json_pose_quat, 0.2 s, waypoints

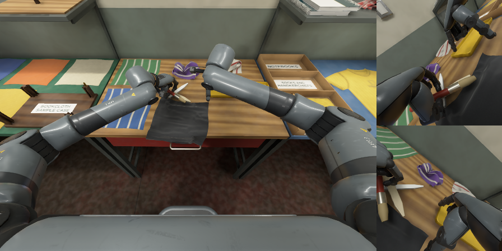R 640 -92 853, -9 1 -100, 99 -7 -9, 71, tips 17 -13 122, 29 105 124, 6 44 75, -13 40 67. L 659 86 820, 18 -11 -98, -84 51 -21, 5, tips 17 -30 108, 25 -59 109, 6 -44 65, -13 -42 58. Base. Head 0 55. Camera 122 0 1305, 57 0 -82, 0 -100 0
{"right": {"position": [0.640, -0.092, 0.853], "rotation": [0.032, -0.732, -0.680, 0.029], "gripper": 0.071, "thumb": [0.017, -0.013, 0.122], "index": [0.029, 0.105, 0.124], "middle": [0.006, 0.044, 0.075], "ring": [-0.013, 0.040, 0.067]}, "left": {"position": [0.659, 0.086, 0.820], "rotation": [0.053, -0.489, 0.866, -0.092], "gripper": 0.005, "thumb": [0.017, -0.030, 0.108], "index": [0.025, -0.059, 0.109], "middle": [0.006, -0.044, 0.065], "ring": [-0.013, -0.042, 0.058]}, "base": [0.000, 0.000, 0.000], "head": [-0.001, 0.959]}

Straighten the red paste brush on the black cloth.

{"right": {"thumb": [0.017, -0.013, 0.121], "middle": [0.006, 0.043, 0.075], "ring": [-0.013, 0.040, 0.068]}, "left": {"gripper": 0.000, "thumb": [0.018, -0.034, 0.106], "index": [0.025, -0.056, 0.107]}}
